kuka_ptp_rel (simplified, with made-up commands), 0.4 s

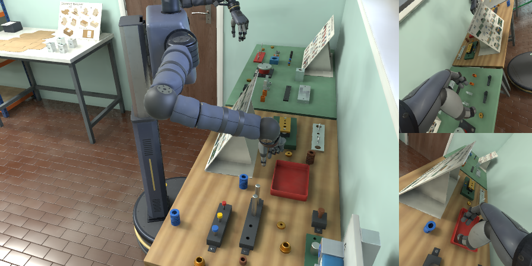R joints 94 109 -112 104 124 -60 -80, 313 -484 955, 0 2 -100, 52 85 2, 30, tips 15 25 124, 24 70 125, 7 69 125, -10 40 66, -21 39 59. L joints 103 90 -98 103 123 -75 -60, 417 400 1093, 0 0 -100, -33 94 0, 57, tips 15 -11 124, 24 -82 125, 6 -83 126, -10 -40 66, -21 -40 59. Torso joints 759. Base. Camera -6 -1329 1672, 9 82 -56, 99 -13 -4

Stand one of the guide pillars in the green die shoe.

R: PTP_REL {A1 -2.20, A2 7.46, A3 2.24, A4 2.66, A5 -2.17, A6 7.21, A7 9.99}
R: GRIP(29.2)
L: GRIP(56.4)
